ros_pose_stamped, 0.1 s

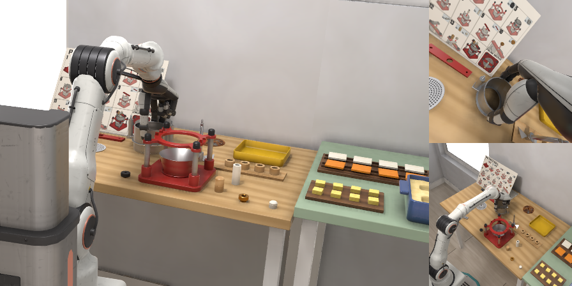R 778 4 74, -1 1 -100, 100 -9 -1, 104, tips 22 5 177, 33 130 178, 9 130 178, -14 58 83, -30 58 75. Base. Camera -944 -441 596, 95 13 -30, 16 -98 8
pose: {position: {x: 0.7782, y: 0.0045, z: 0.0736}, orientation: {x: -0.739, y: -0.674, z: 0.000, w: 0.004}}
gripper: {position: 0.1038}
thumb: {thumb_x: 0.0215, thumb_y: 0.0047, thumb_z: 0.1767}
index: {index_x: 0.0335, index_y: 0.1298, index_z: 0.1780}
middle: {middle_x: 0.0089, middle_y: 0.1296, middle_z: 0.1777}
ring: {ring_x: -0.0138, ring_y: 0.0583, ring_z: 0.0832}
little: {little_x: -0.0304, little_y: 0.0584, little_z: 0.0751}
base: {forward: 0.0000, left: 0.0000, turn_left: 0.000}

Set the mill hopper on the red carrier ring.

pose: {position: {x: 0.7784, y: 0.0042, z: 0.0745}, orientation: {x: -0.739, y: -0.674, z: 0.000, w: 0.003}}
gripper: {position: 0.0888}
thumb: {thumb_x: 0.0225, thumb_y: 0.0285, thumb_z: 0.1764}
index: {index_x: 0.0325, index_y: 0.1184, index_z: 0.1784}
middle: {middle_x: 0.0089, middle_y: 0.1170, middle_z: 0.1768}
ring: {ring_x: -0.0148, ring_y: 0.0593, ring_z: 0.0802}
little: {little_x: -0.0304, little_y: 0.0594, little_z: 0.0721}
